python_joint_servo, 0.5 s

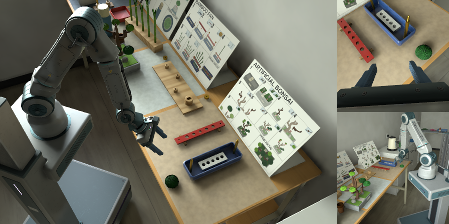R joints 61 31 -20 138 -15 -26 22, 153 -457 104, 11 -60 -80, -99 -17 -1, 74. Torso joints 515. Base. Camera -539 -732 1214, 60 21 -77, 34 -94 1
arm.servo_j([1.057, 0.545, -0.340, 2.414, -0.264, -0.462, 0.388])
arm.gripper.move(0.074)
torso.move(0.515)
base.move(0.000, 0.000, 0.000)

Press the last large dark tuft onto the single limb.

arm.servo_j([1.182, 0.697, -0.405, 2.305, -0.255, -0.537, 0.459])
